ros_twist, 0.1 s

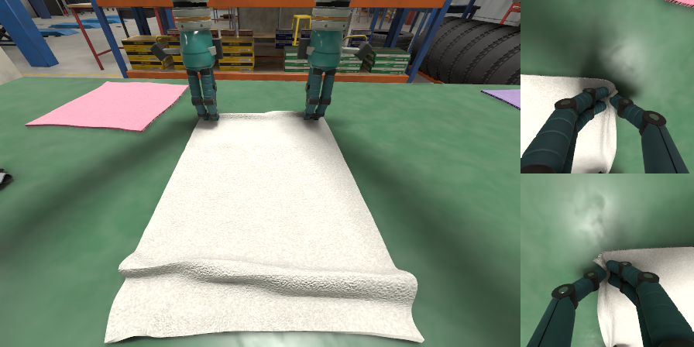R 604 -112 840, -4 2 -100, -100 -1 4, 0, tips 0 -9 147, 12 6 148, -12 7 147. L 603 108 840, -4 -3 -100, 100 -1 -4, 2, tips 0 12 146, 12 -6 147, -12 -8 147. Base. Head 0 43. Camera 190 0 1038, 73 0 -68, 0 -100 0

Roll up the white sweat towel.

right_twist: {linear: {x: 0.000, y: 0.000, z: 0.000}, angular: {x: 0.00, y: 0.00, z: 0.00}}
right_gripper: {position: 0.000}
right_thumb: {thumb_x: 0.000, thumb_y: 0.000, thumb_z: 0.000}
right_index: {index_x: 0.000, index_y: 0.000, index_z: 0.000}
right_middle: {middle_x: 0.000, middle_y: 0.000, middle_z: 0.000}
left_twist: {linear: {x: 0.000, y: 0.000, z: 0.000}, angular: {x: 0.00, y: 0.00, z: 0.00}}
left_gripper: {position: 0.000}
left_thumb: {thumb_x: 0.000, thumb_y: -0.022, thumb_z: -0.012}
left_index: {index_x: 0.000, index_y: 0.018, index_z: -0.015}
left_middle: {middle_x: 0.000, middle_y: 0.018, middle_z: -0.009}
cmd_vel: {linear: {x: 0.000, y: 0.000}, angular: {z: 0.00}}
head: {pan: 0.00, tilt: 0.00}
